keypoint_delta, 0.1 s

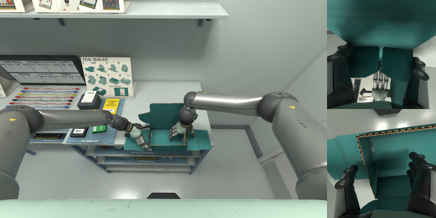R 114 738 364, 0 100 0, -100 0 2, 119, tips 0 -66 147, 23 68 147, 0 71 146, -23 70 147. L -82 757 363, 72 70 -5, 5 2 100, 126, tips 0 79 143, 23 -69 147, 0 -80 144, -23 -85 139. Base. Head 0 52. Camera 1639, 0 79 61, 100 0 0

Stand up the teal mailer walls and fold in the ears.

R510456491486501503511499502t500505498i500491500m500489500r500490500 L500502499499499497500501506t500490505i500507502m500515506r500502501 B500500500
